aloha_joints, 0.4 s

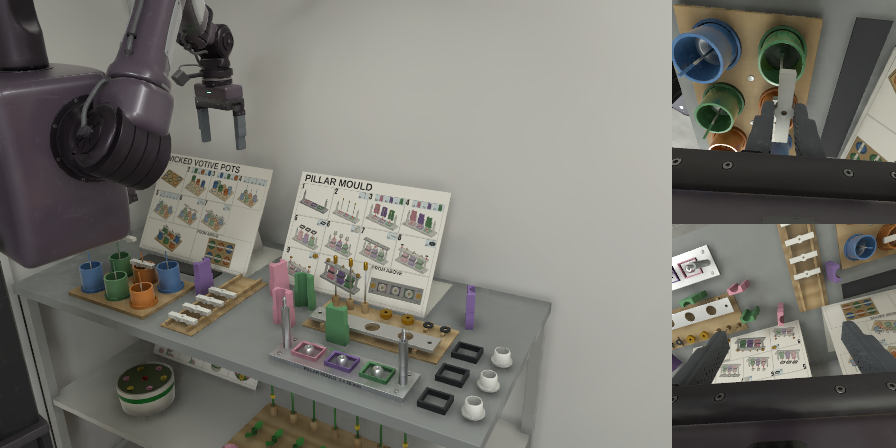R joints 148 -13 -135 84 -29 61 -161, 471 86 421, 0 0 -100, 0 100 0, 110. L joints 86 84 -108 98 -65 3 24, 391 449 135, 2 -13 -99, 98 20 0, 18. Torso joints 874. Base. Camera -325 -970 729, 69 63 -37, 67 -75 -3
[1.501, 1.474, -1.882, 1.707, -1.140, 0.056, 0.423, 0.16, 2.585, -0.228, -2.358, 1.473, -0.508, 1.059, -2.814, 1.00, 0.874, 0.000, 0.000, 0.000]

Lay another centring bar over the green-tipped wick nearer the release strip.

[1.494, 1.515, -1.875, 1.678, -1.146, 0.070, 0.357, 0.11, 2.584, -0.227, -2.359, 1.473, -0.508, 1.059, -2.815, 1.00, 0.874, 0.000, 0.000, 0.000]
